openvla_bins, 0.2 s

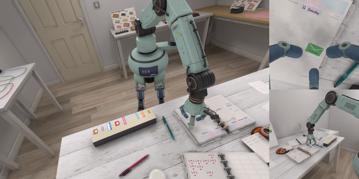R 282 158 650, 14 77 63, -98 18 1, 43, tips 0 -29 133, 26 15 132, -25 14 132. Base. Camera 1353, -14 -77 -62

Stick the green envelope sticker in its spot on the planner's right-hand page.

129 136 134 128 128 128 77 128 128 128 128 128 128 128 128 128 128 128 128
